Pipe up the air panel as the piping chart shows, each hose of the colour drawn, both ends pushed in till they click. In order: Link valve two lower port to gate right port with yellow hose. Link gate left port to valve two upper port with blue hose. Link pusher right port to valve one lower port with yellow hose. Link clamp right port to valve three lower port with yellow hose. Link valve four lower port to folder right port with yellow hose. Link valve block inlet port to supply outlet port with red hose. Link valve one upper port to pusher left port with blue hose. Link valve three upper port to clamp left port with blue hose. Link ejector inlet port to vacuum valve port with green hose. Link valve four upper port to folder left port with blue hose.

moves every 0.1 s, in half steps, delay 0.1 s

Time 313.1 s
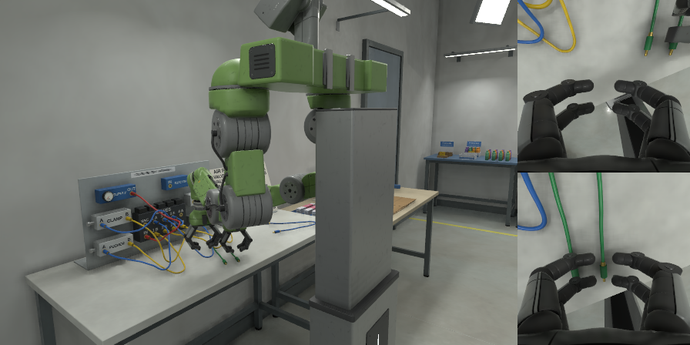C509 R475639591500600499593500536021t518482630i518519630m482518630r482481630e534563543 L449619556500600500594500535026t519521631i518479630m482479631r482521631e479561484

R499532498
R501518497
R501508497t500499500r500499500
hold
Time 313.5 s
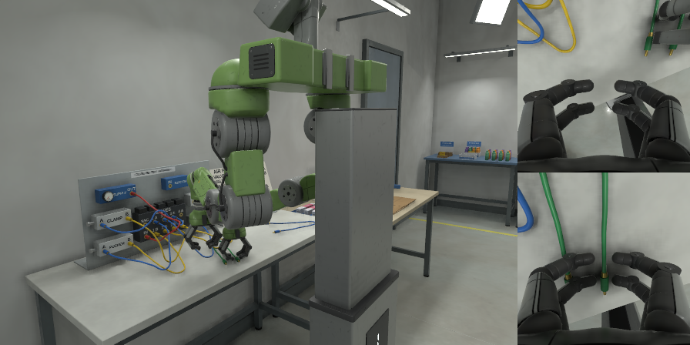C509 R475645591501600500593499538021t518481631i518519631m482519631r482481631e533565544 L449619556500600500594500535026t519521631i518479630m482479631r482521631e479561484

hold
Rt500503500i500497500m500497500r500503500
Rt500505500i500495500m500494500r500505500
Rt500505500i500495500r500505500
R501500497t500504500i500495500m500494500r500505500
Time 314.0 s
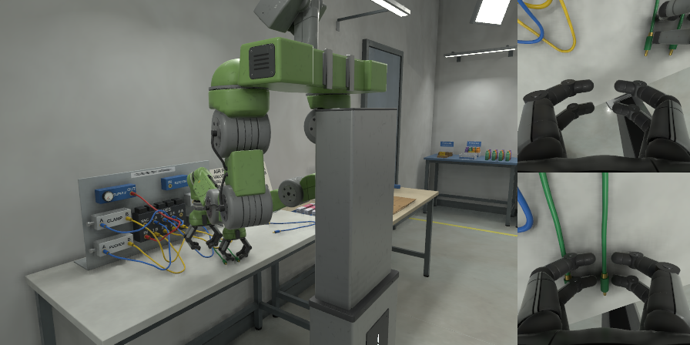C509 R475645591500600500593500538017t518483631i518517631m482517631r482483631e533565544 L449619556500600500594500535026t519521631i518479630m482479631r482521631e479561484

Rt500503500i500495500m500494500r500505500
Rt500503500i500495500m500494500r500505500
Rt500503500i500495500m500500499r500500499
Rt500504500i500495500r500500499
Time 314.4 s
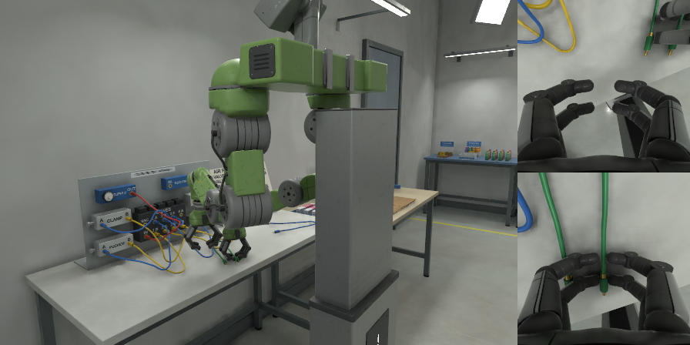C509 R475645591500600500593500538006t518488631i518510631m482512632r482487632e533565544 L449619556500600500594500535026t519521631i518479630m482479631r482521631e479561484

Rt500504500i500495500
Rt500504500i500494500
Rt500505499i500494499
Rt500501498i500497498r500501499
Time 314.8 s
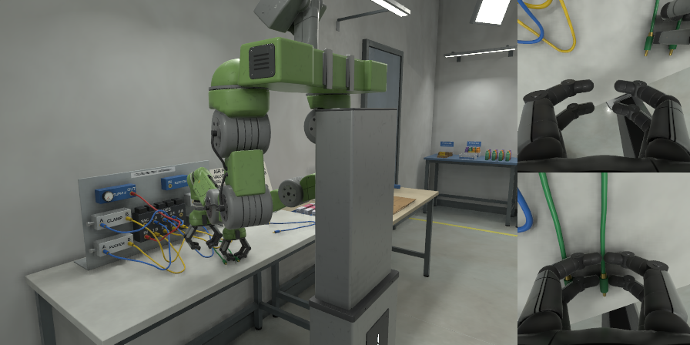C509 R475645591500600500593500538001t519491632i518508632m482513631r482486631e533566544 L449619556500600500594500535026t519521631i518479630m482479631r482521631e479561484

Rt500509493i500485490m500486493r500514493
Rt500517486i500474479m500475483r500525483
Rt500523481i500468470m500469475r500531475
Rm500471476
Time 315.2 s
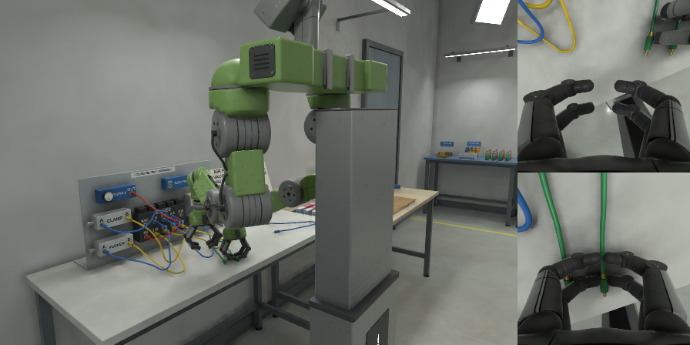C509 R475646591500600500593500538000t519491631i518507631m482511630r482488630e533566544 L449619556500600500594500535026t519521631i518479630m482479631r482521631e479561484

Ri500469471
Rr500530476
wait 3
R502496499
R502492499
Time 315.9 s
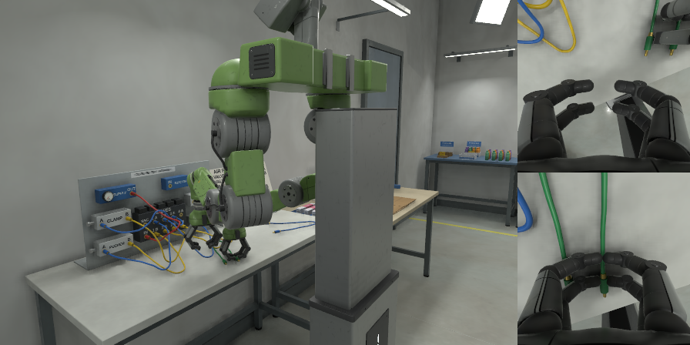C509 R475645591500600500593500538000t519491631i518507631m482511629r482488630e533566544 L449619556500600500594500535026t519521631i518479630m482479631r482521631e479561484

R502476499
R504462500500498500500 L503500501
R522456514500490500500e511494499 L509506514
R543458530500482500500 L518514533
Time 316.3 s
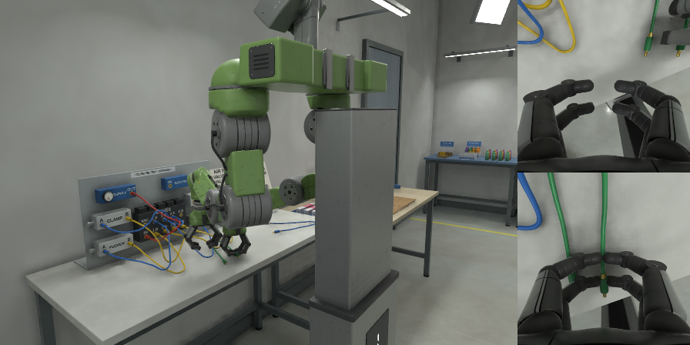C509 R477639593500600500591500541000t519491632i518507631m482511629r482488630e535564543 L450620557500600500594500535026t519521631i518479630m482479631r482521631e479561485

R567466547499474498500 L532522560
R581472556499468498500 L542532582
R579480557499468498500 L548538594502500499500
R567484547499472498500 L547536593
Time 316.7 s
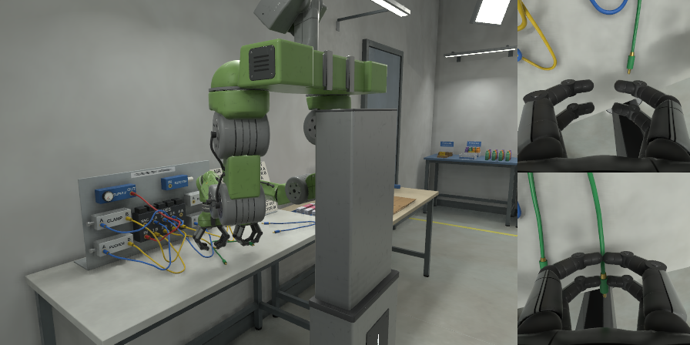C509 R492633604500600500581500559000t519491632i518507631m482511629r482488630e541563544 L458627573500600499594500535026t519521631i518479630m482479631r482521631e478559499

R541488529500484500500 L539528575
R518494509502494499500 L528520553
L515508526
R499496494
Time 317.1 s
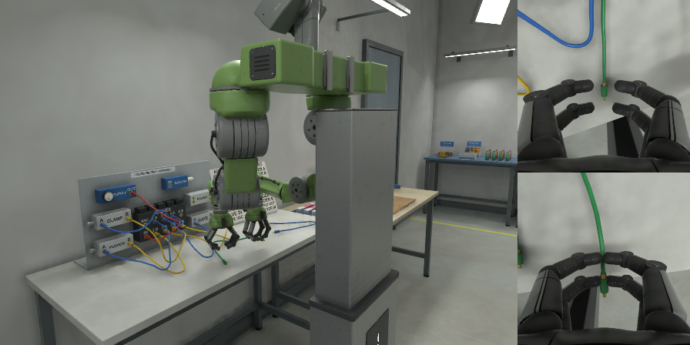C509 R497632608500600500576500565000t519491632i518507631m482511629r482488630e542563545 L464632586500600499594500535026t519521631i518479630m482479631r482521631e479555511

hold
hold
hold
hold
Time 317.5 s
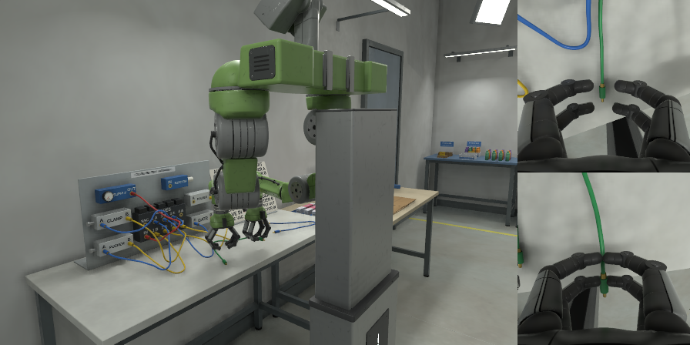C509 R497631608500600500576499565000t519491632i518507631m482511629r482488630e542563545 L464631585500600500594500535026t519521631i518479630m482479631r482521631e479555511

L499514498t500498500i500502500m500502500r500498500
L498530496500498500500
R501498497500500500500 L497544493500496500500
L497548493500496500500
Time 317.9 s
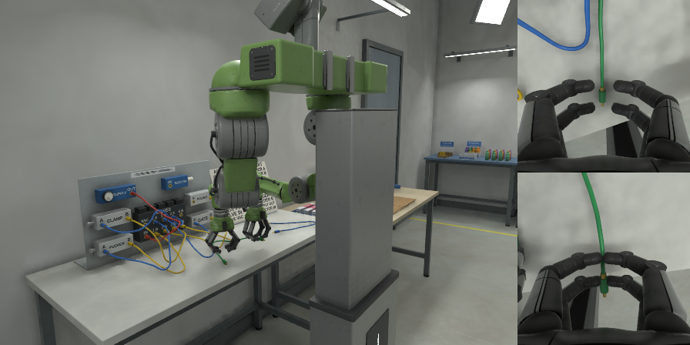C509 R497632608500600500576500565000t519491632i518507631m482511629r482488630e542563545 L463637585500600500593500536022t519519631i518481630m482481631r482519631e479556512

L499544494
L501532497
L501518497
L500508496
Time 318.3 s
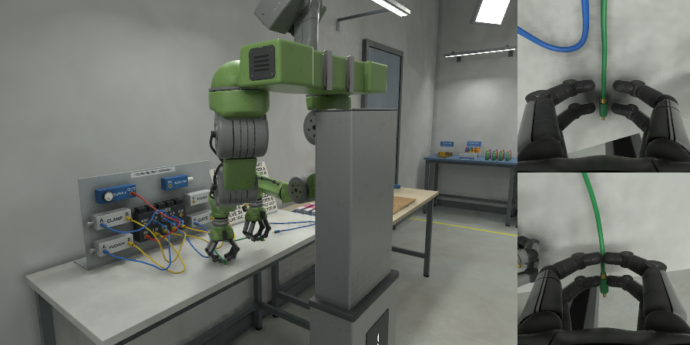C509 R497632608500600500576500565000t519491632i518507631m482511629r482488630e542563545 L463645585500600499593500537022t519519631i518481630m482481631r482519631e479557514

L499502498
R498496496i500468471
hold
hold
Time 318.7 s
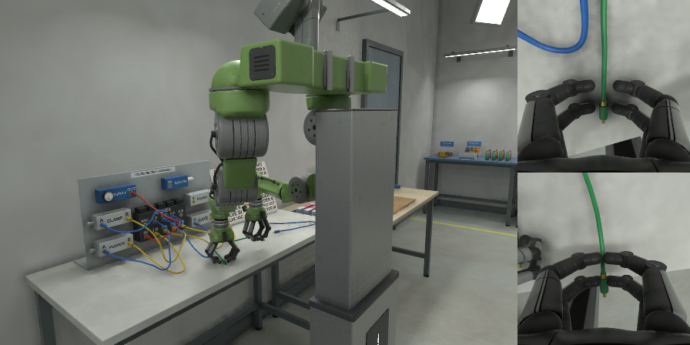C509 R497631608500600500576500565000t519491632i518507631m482511629r482488630e542563545 L463646585500600500593500537022t519519631i518481630m482481631r482519631e478557514

Lt500496500i500505500m500505500r500495500
hold
R501498497 Li500505500m500505500r500495500
Lt500497500i500505500m500505500r500495500
Lt500497500i500505500m500505500r500495500
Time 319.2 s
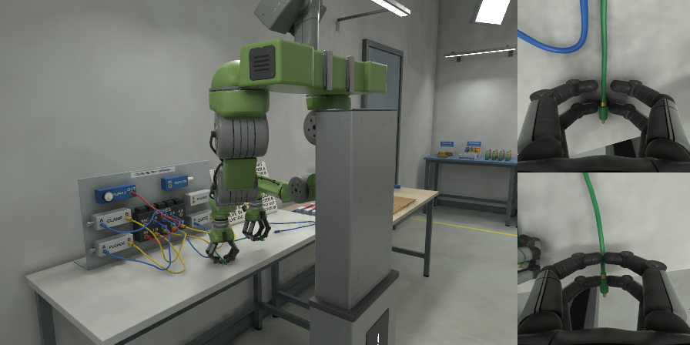C509 R497631608500600500576500565000t519491632i518507631m482511629r482488630e542563545 L463646585500600500593500537013t519515631i518486630m482486631r482514631e478557514

Lt500497500i500505500m500501500r500499500
Lt500496499i500505500m500500499r500500499
L500500496t500496500i500505500
Lt500496500i500505500
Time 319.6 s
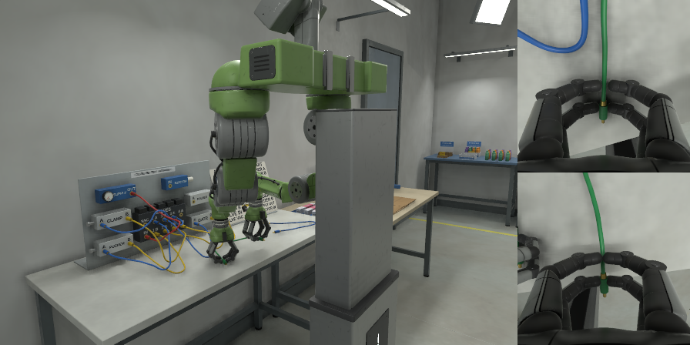C509 R497631608500600500576500565000t519491632i518507631m482511629r482488630e542563545 L463646585500600500593500537004t519511631i518491631m482486631r482514631e478557514

Lt500496500i500505500
Lt500495499i500506499
Lt500496497i500507496m500506497r500494497
Lt500488491i500519486m500518489r500481489
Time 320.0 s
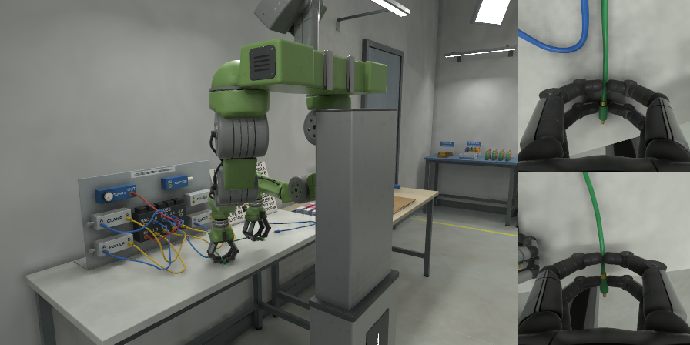C509 R497631608500600500576500565000t519491632i518507631m482511629r482488630e542563545 L463645585500600500593500537001t519509632i518492632m482486631r482514631e478557514

Lt500481484i500529475m500528479r500472479
Lt500479482i500531472m500529477r500470476
hold
Lm500529478
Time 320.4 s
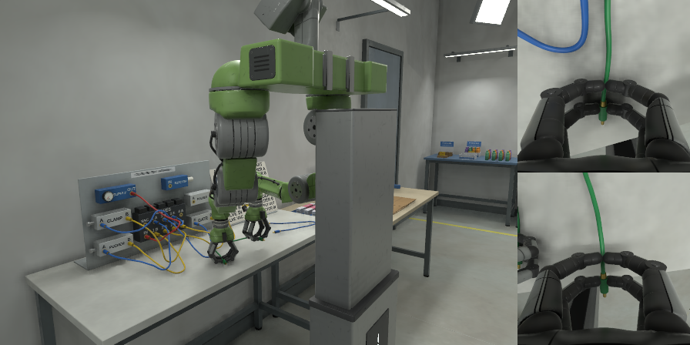C509 R497631608500600500576500565000t519491632i518507631m482511629r482488630e542563545 L463646585500600500593500537000t519509631i518494630m482489629r482511629e478557514

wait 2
L501498497
hold
L501496497
L501486497
L500474496
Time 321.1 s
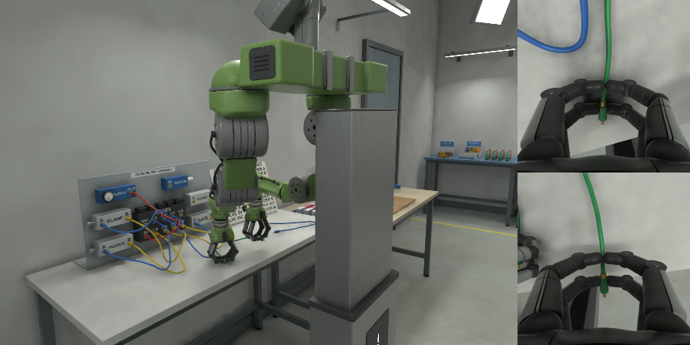C509 R497631608500600500576500565000t519491632i518507631m482511629r482488630e542563545 L463645585500600499593500537000t519509630i518494630m482488629r482511629e479557513

L501464497
L500460496
L500468496
L500484496
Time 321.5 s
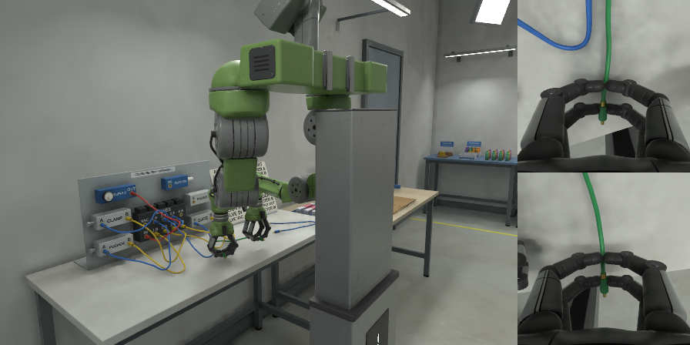C509 R497631608500600500576500565000t519491632i518507631m482511629r482488630e542563545 L463638585500600500593500537000t519509630i518494630m482488629r482511629e479556512

hold
hold
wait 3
L500496496
hold
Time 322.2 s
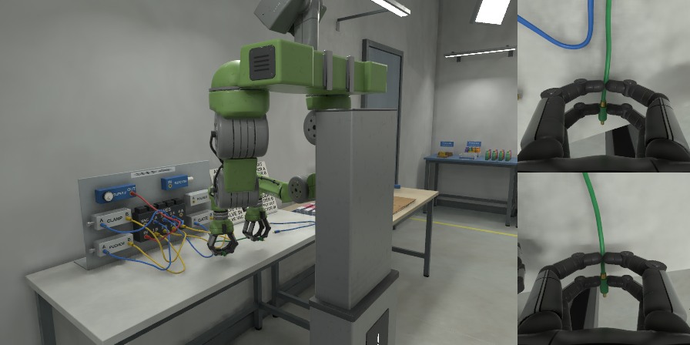C509 R497631608500600500576500565000t519491632i518507631m482511629r482488630e542563545 L463637585500600500593500537000t519509630i518494630m482489629r482511629e479556512

L500498496
hold
hold
R501496497500484500500 L498492492502516499500e500510491
R501492497500464500500 L495486485502534499500e500516482
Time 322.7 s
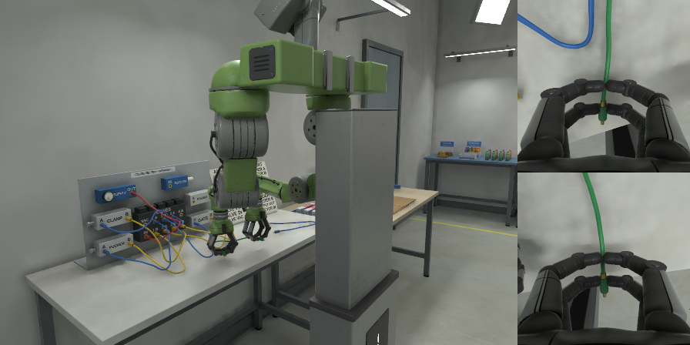C509 R497631608500600500575500566000t519491632i518507632m482511629r482488630e542563545 L463637585500600500593500536000t519509630i518494630m482489629r482511629e479556511

R500488496500444500500 L491478478501556502500e499516476
R498484496500428500500 L489472472500572500500e499512474
R498484496500420500500 L488472470500578500500e498512472
R499484498500420500500 L488472470500580500500
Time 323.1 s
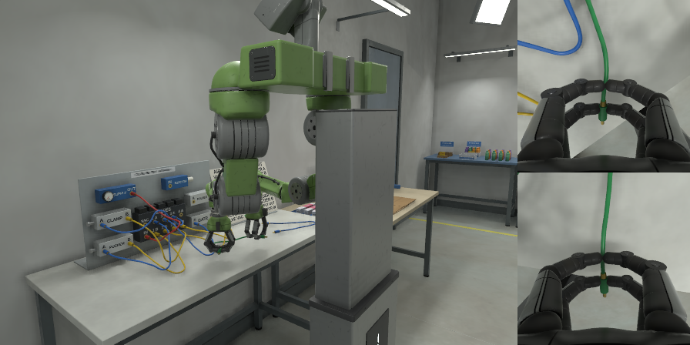C509 R497629608500600500532500595000t519491632i518507632m482511629r482488630e542565545 L461632579500600501599500486000t519509630i518494630m482488629r482511629e479560504

R499486498500420500500 L488470470500580500500
R499486498500420500500 L488472470498580501500t499479484r500472478
R499484498500420500500 L488472470498580501500
R498484496500420500500 L490472471499576498500
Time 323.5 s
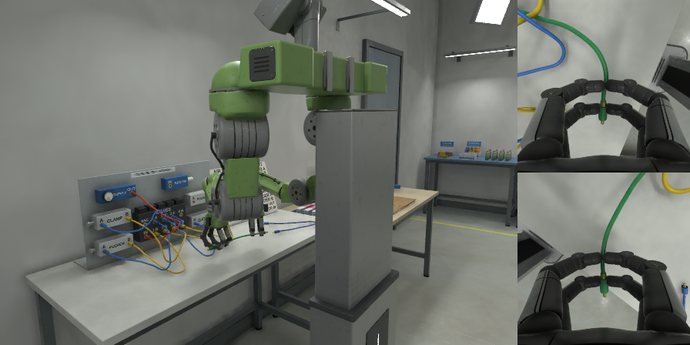C509 R497626608500600500481500598000t519491632i518507632m482511629r482488630e542565545 L459627574500600500579501438000t519509630i518494630m482489629r482511629e479562500

R499486498500420500500 L492478475499560498500t499479483
R497484495499420498500 L493484481498542501500
R486474485499422498500 L493488477498530501500i500530473
R470466475500426500500 L494488465500526500500r500471477
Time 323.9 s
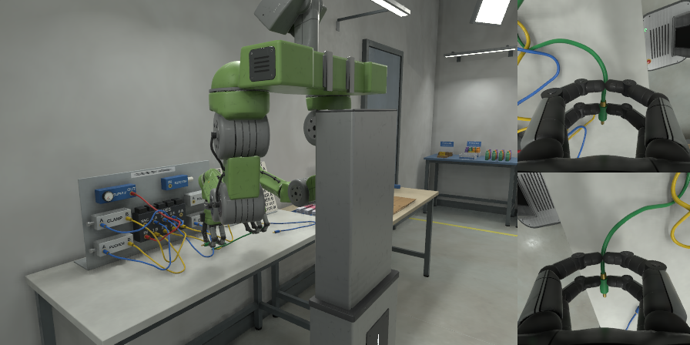C509 R496623608500600500430500571000t519491631i518507632m482511629r482488630e542566545 L457622570500600500548500412000t519509631i518494630m482489629r482511629e479563496

R453454458500434500500 L492484446500532500500
R440444445500440500500 L488480430500540500500t499479482
R432438438500444500500 L487478424499544498500
R432438438497444499500 L487476424499546498500
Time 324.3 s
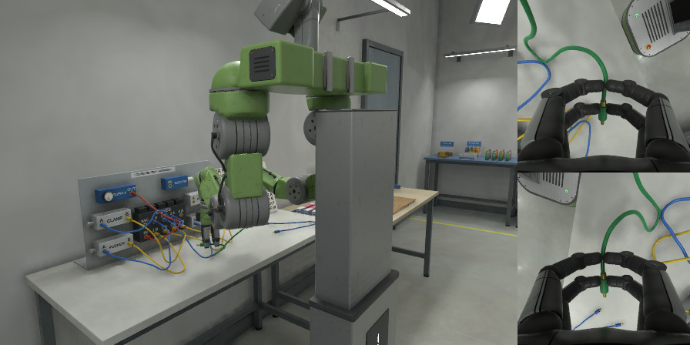C509 R483611597500600501403500525000t519491631i518507632m482511629r482488630e538562543 L455618556500600501520501402000t518509631i518494630m482488629r482510629e480567484

R433440439497444499500 L487478427497546499500
R432442442498444501500 L487478428498546501500t500478482
R432442442498444501500 L487478428498546501500
R434440441498442501500 L488478426497546499500
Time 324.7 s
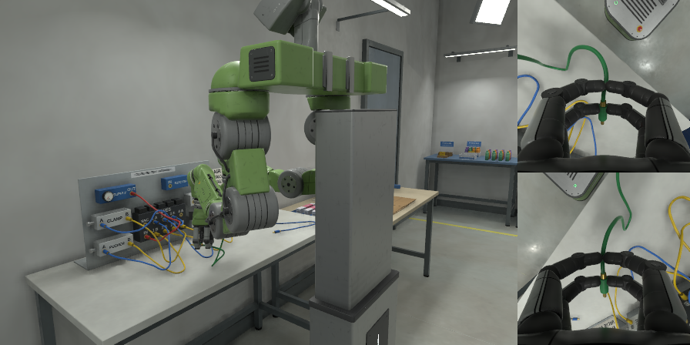C509 R471601586500600500401500489000t519491631i518507632m482511629r482488630e533557542 L452614543500600501490501400000t518509631i518494630m482488629r482510629e482568475

R434438441500442500500 L488478426497546499500
R434440441500444500500 L488478426497546499500
R434440441498444501500e447470497 L487478427497546499500e516488455
R434442443498446501500e447470497 L488480430498544501500
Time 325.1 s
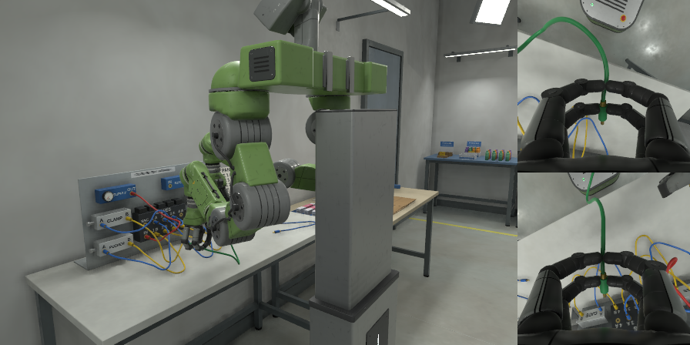C509 R456588574500600500414501449000t519491631i518507632m482511629r482488630e524549541 L450609527500600500458501409000t518509631i518494631m482488629r482510629e485569464

R447452455500456500500 L492484442498536501500i500531472m500530477
R464466466500468500500 L495490458497526499500
R484482481498482501500 L498494479499514498500
hold
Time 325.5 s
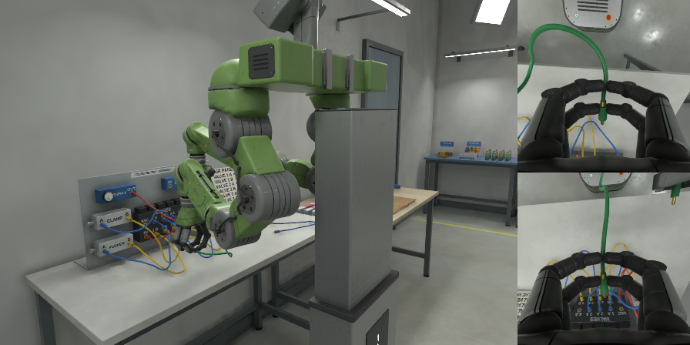C509 R446579564501600500433501425000t519491631i518507632m482511629r482488630e514542540 L447606516501600500437501422000t518509631i518494631m482488629r482510629e489567456

R503498501 Lt501478481
hold
L502498499
hold
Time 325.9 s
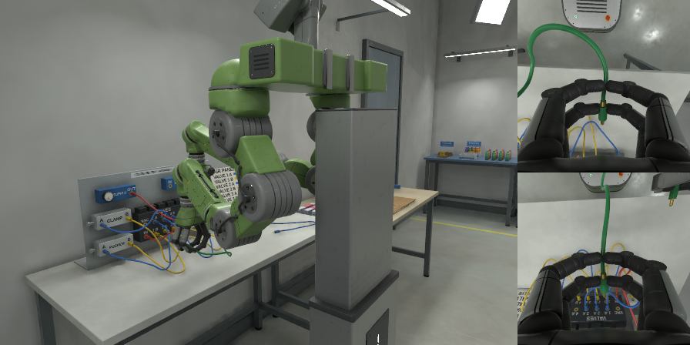C509 R446579565500600500434500425000t519491631i518507632m482511629r482488630e514542540 L448606517501600500437500423000t518509631i518494631m482488629r482510629e489567456

hold
hold
B502499500
B503498500
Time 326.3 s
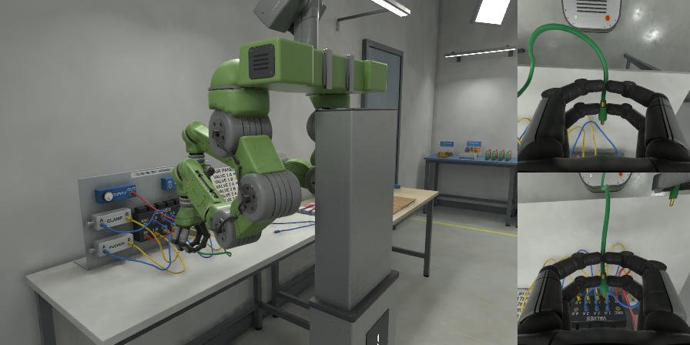C509 R446579565500600500434500425000t519491631i518507632m482511629r482488630e514542540 L447606516501600500437500422000t518509632i518494631m482488629r482510629e488567456

B504497500
B505496500
B507495500
B508495500
